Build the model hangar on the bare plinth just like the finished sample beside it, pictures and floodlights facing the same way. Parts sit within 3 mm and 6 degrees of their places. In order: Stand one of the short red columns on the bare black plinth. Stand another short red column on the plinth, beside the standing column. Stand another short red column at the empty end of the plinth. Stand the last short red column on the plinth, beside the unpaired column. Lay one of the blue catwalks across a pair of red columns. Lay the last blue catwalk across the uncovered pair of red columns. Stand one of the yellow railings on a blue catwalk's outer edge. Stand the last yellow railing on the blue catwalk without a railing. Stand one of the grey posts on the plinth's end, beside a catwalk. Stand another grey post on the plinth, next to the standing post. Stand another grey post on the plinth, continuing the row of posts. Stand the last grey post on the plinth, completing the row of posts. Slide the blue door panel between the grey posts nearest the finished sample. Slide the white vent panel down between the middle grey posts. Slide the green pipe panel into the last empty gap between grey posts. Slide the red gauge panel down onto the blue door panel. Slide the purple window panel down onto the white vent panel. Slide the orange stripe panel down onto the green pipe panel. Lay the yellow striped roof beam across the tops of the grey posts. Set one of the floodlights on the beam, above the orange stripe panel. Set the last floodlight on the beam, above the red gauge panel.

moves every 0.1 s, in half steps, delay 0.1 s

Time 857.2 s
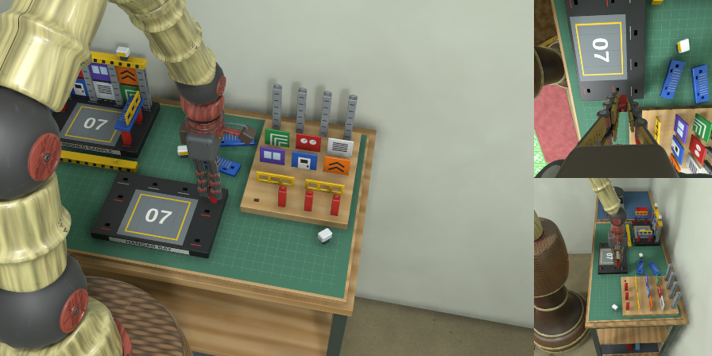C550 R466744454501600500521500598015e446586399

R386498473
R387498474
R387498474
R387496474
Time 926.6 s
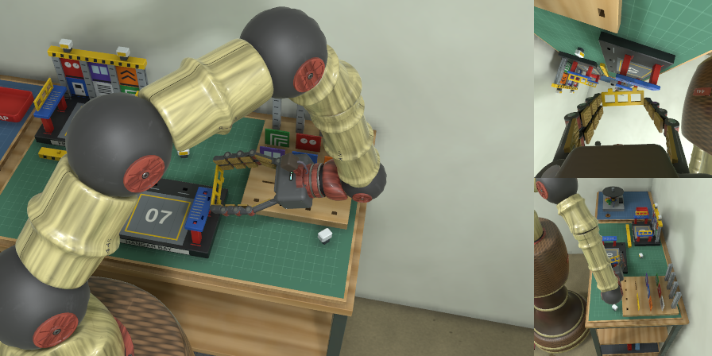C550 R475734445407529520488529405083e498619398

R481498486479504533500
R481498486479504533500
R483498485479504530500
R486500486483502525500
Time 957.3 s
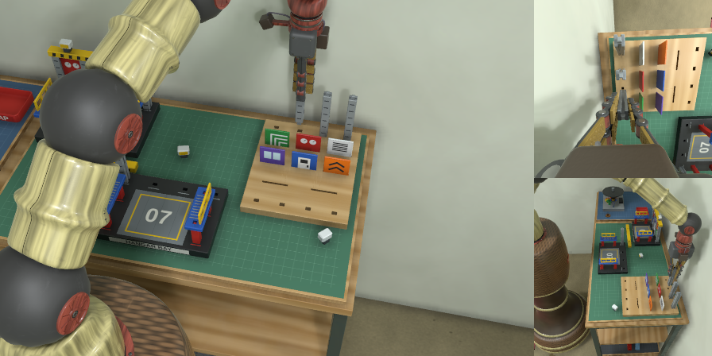C550 R516728510501600500479501402017e468609423

R416442457
R402472450
R394502445
R395518447
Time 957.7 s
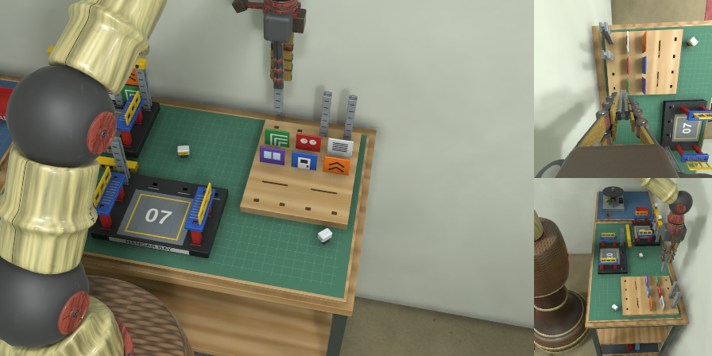C550 R501715503501600501479501402017e459594414

R397526446
R397526446
R396524444
R396524444
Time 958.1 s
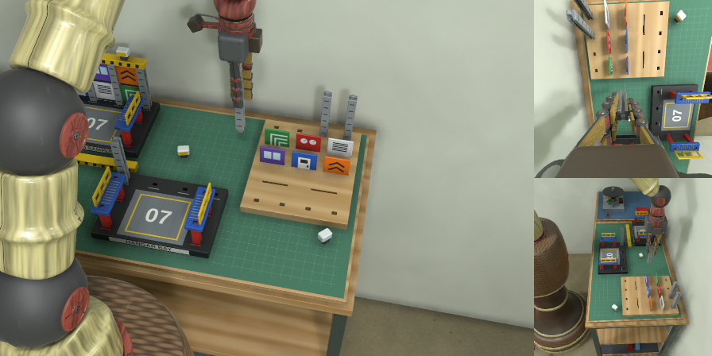C550 R481720493501600500479501402017e448587408

R398524443
R399524445
R399524445
R400524446
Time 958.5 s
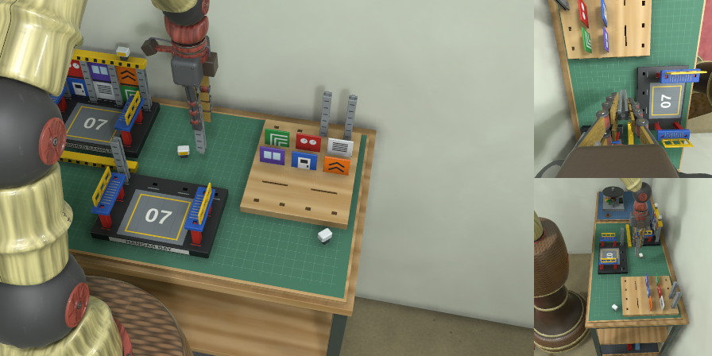C550 R459725482501600500479501402017e439583403

R407524451
R420522455
R446522469
R471522481
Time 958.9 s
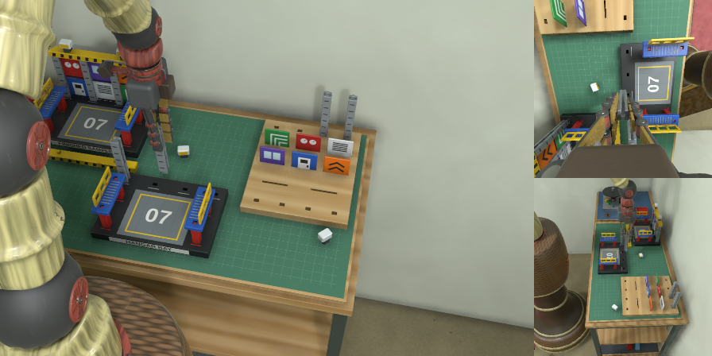C550 R440730472502600500479501402017e430581399

R490518492
R499510496
R501504497
hold
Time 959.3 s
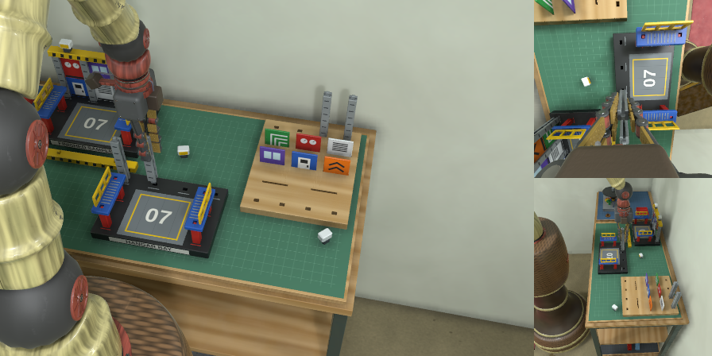C550 R436734470501600500479500402017e429582400

hold
hold
hold
R505504497
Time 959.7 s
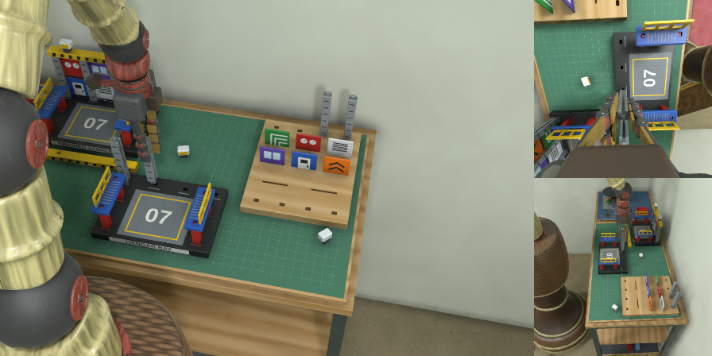C550 R436734470501600500479500402017e429582401

R505508497
R505514497
R503514498
R502516496
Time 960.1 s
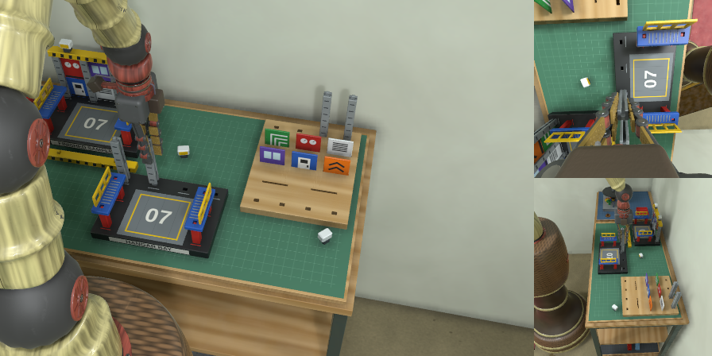C550 R436736470501600500479500402017e429583402

R501514497
R501510497
hold
hold
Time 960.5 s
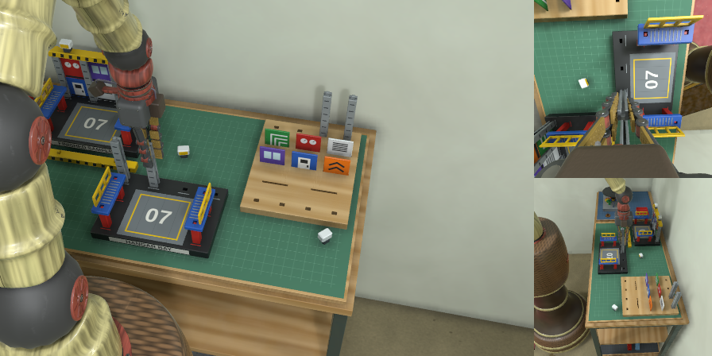C550 R436739470501600500479500402017e429584403

R502500496500500500512
hold
hold
hold
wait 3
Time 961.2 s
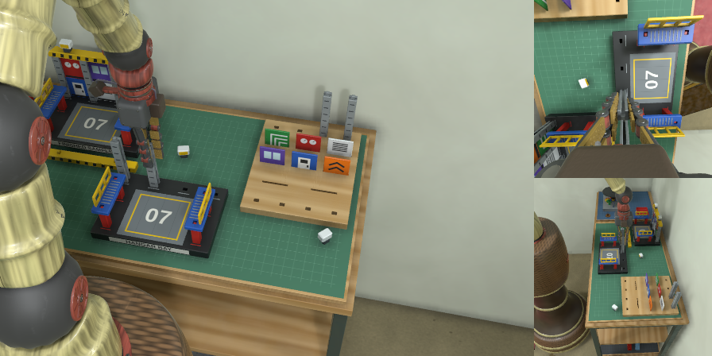C550 R436739470501600500479500402017e429584403

R501500497
hold
hold
hold
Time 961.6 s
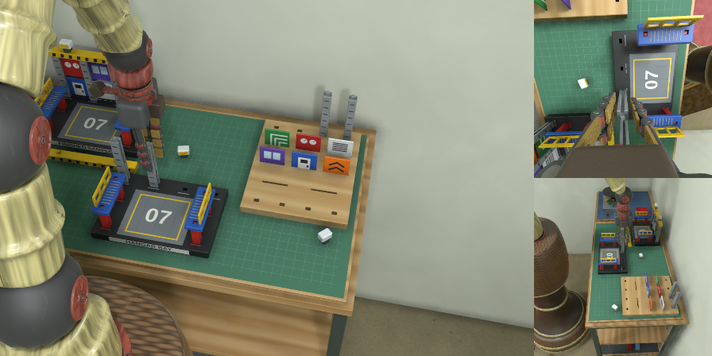C550 R436739470501600500479500402029e429585404

hold
hold
R502480499
R502460499
R502444499
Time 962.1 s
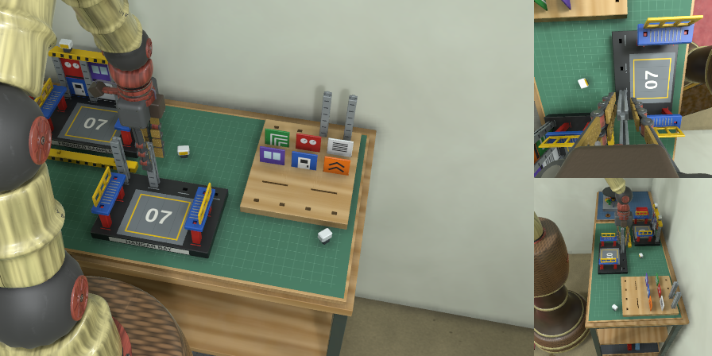C550 R436738470501600500479500402029e429584403

R501442494
R502440499
R508442502
R540456514
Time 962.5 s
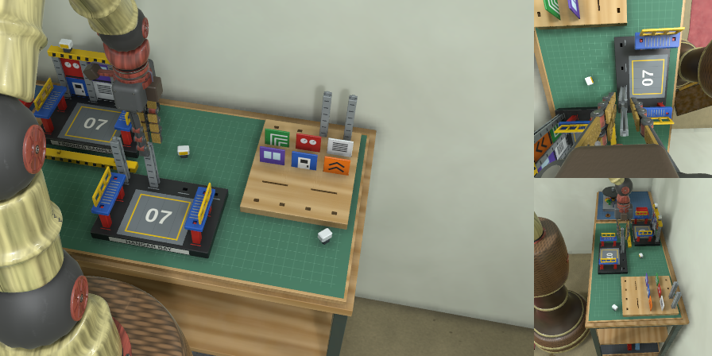C550 R436727470501600500479500402029e428578396

R576474528500500500503
R603490540
R611498541
R614498542
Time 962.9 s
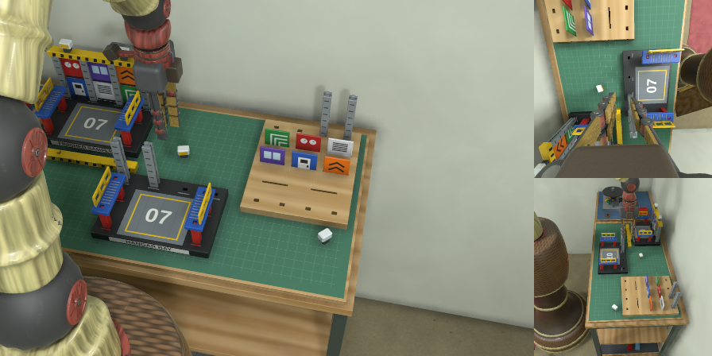C550 R449720475501600500479500402029e434578396

R613496540
R610496540
R611496541
R611498541
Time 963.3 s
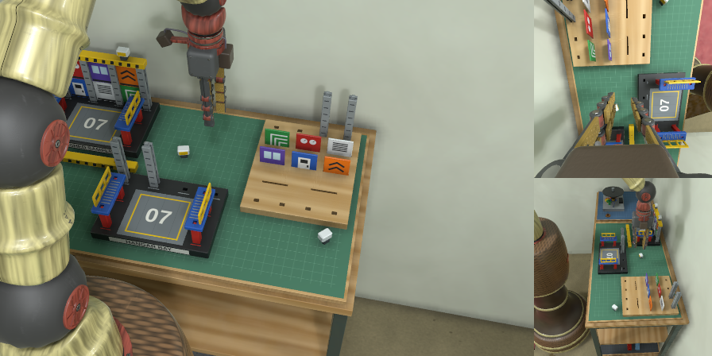C550 R472720484500600500479500402032e444583403

R612498543
R610498542
R610496542
R610496542
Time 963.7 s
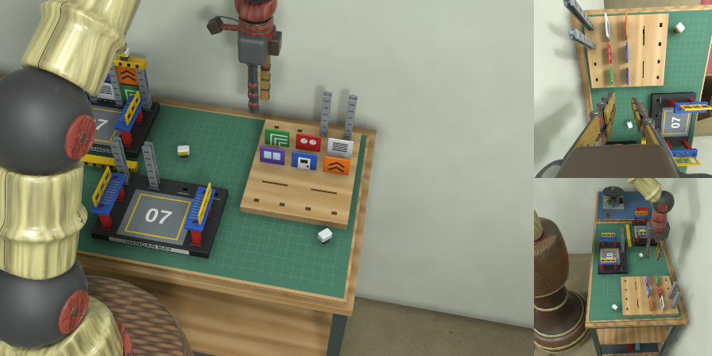C550 R495720493500600500479500402032e456591410

R610496542502500499500
R609498541
R605498539
R583504531
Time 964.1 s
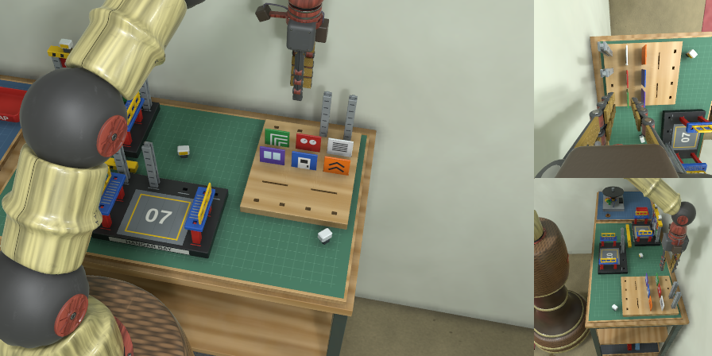C550 R517719502500600499479499402032e468602417

R558510522
R527512508
R508508502
R496504498
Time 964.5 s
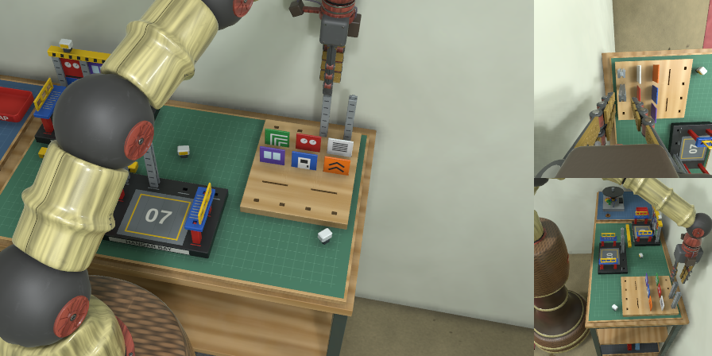C550 R531721508500600499479499402032e476612421

hold
hold
hold
R499518498
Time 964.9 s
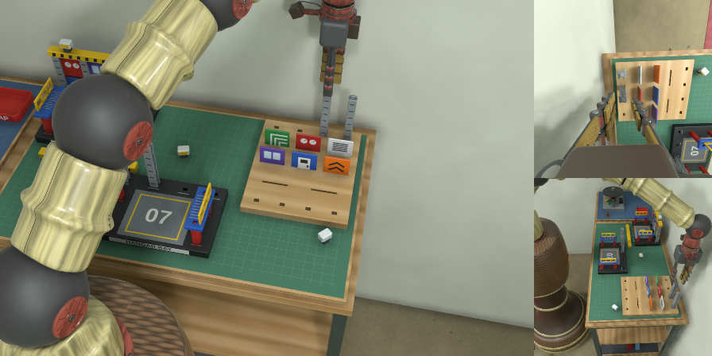C550 R531722508500600500479500402032e476612421

R496538498500502500500
R495562496
R496568498
R498562497
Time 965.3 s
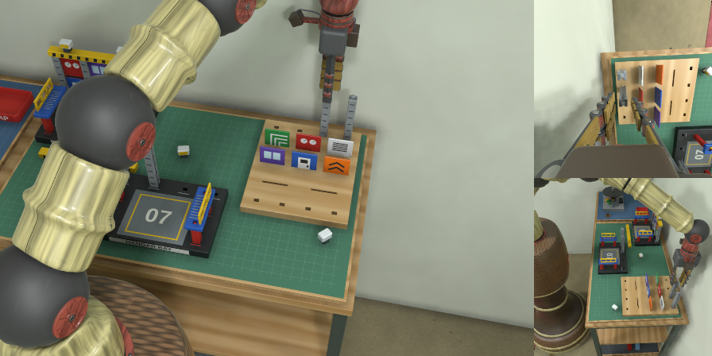C550 R531729508500600500478500402032e477616423

R498544497
R498522497
hold
hold
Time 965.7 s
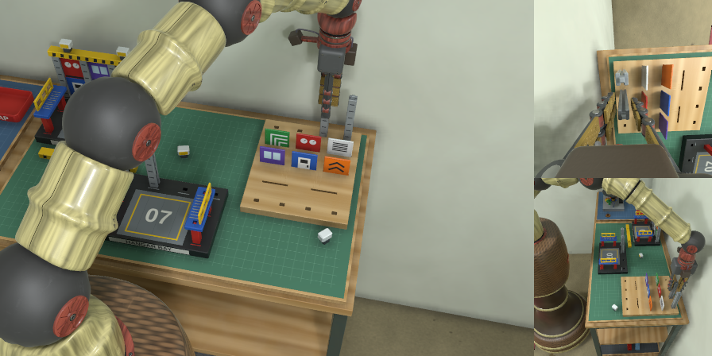C550 R531739508500600499478500402032e478621425

R498496497502500499476
R498498497
hold
hold
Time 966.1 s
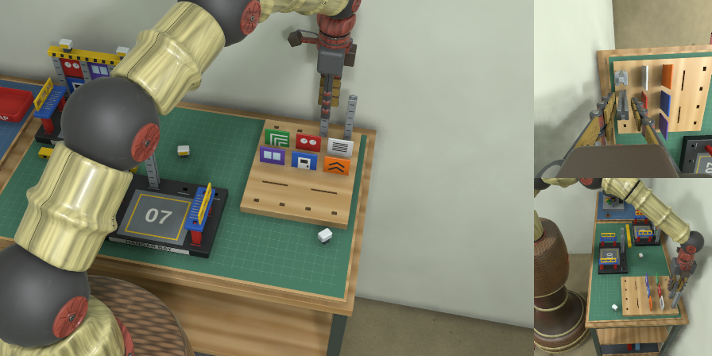C550 R531739508501600500478500402032e478621424

hold
hold
hold
hold
